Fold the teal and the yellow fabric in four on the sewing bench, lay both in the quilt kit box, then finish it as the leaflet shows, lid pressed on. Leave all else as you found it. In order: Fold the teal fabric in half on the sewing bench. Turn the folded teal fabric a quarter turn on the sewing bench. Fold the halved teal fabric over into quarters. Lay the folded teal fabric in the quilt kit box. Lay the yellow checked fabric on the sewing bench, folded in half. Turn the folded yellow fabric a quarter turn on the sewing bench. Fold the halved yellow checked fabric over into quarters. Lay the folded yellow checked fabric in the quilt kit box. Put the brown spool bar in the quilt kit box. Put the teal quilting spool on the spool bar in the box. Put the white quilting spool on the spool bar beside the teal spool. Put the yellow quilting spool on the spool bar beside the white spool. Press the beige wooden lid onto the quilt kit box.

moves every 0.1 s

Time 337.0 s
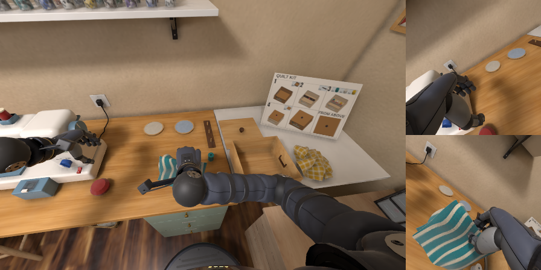C548 R485618321496596526487474596003t518547619i521565625m504564625r487561621l472561609e562616296 L406609326512598516514514402055t515488624i521419625m504418625r487418622l472416610e362559225 E492548

R515464522491499499500r500497499e510461536
R516475514493500499500i499480493e521448543
R517481510495501499500e522455532
R516483508495501499500e517471517
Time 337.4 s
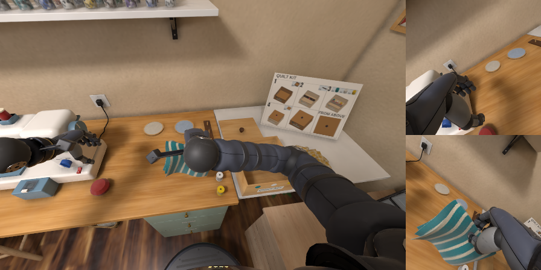C548 R492607327497599517486483598003t519547619i522565626m504564625r487560620l472561609e568599310 L406609326512598515514514402055t515488624i521419625m504418625r487418622l472416610e362559225 E492548

R521480507495500499500t500518491m500493497e521473512
R532476506495500499500e537465511
R543475503495500500500e549458505
R549478499495500500500l500499500e557452497
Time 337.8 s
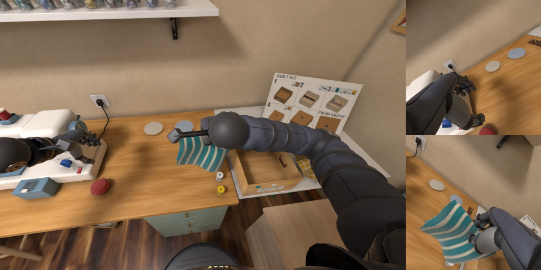C548 R507598329498599510486490599002t519547620i522565626m504564625r487560620l472561609e582584314 L406609326512598516514514402055t515488624i521419625m504418625r487418622l472416610e362559225 E492548

R550482497495500499500e562453488
R551485497495500499500m501492497e562455476
R551488498496500499500e559467466
R552492500497500500500i498480493e556481456
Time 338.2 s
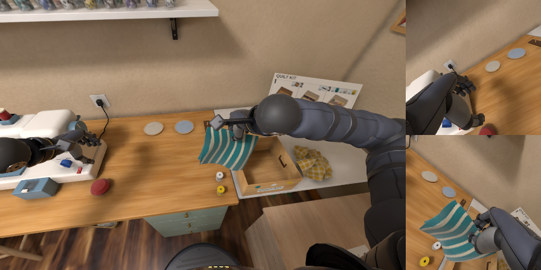C548 R529592328499600504486496599002t519547620i522565626m504563625r487560620l472560609e608566305 L406609326512598516514514402055t515488624i521419625m504418625r487418622l472416610e362558225 E492548

R553496502498500500500e553488448
R554499504498500500500e546491443
R553501505i499479493e541488439
R553502506498501500500t500519491
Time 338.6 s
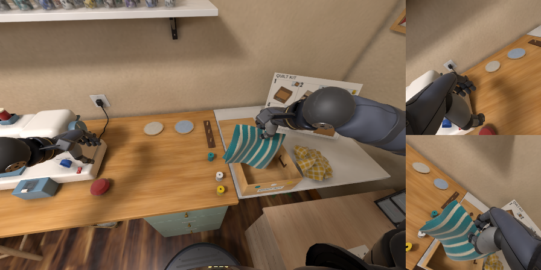C548 R551592330499600502486498599002t518547620i520564626m504563625r487559620l472560609e628562282 L406609326512598516514514402055t515488624i521419625m504418625r487418622l472416610e362559225 E492548

R549502506
R542502505t501520490i500479492m500492497l500499500
R529501503
R514501502500500499500i500478492
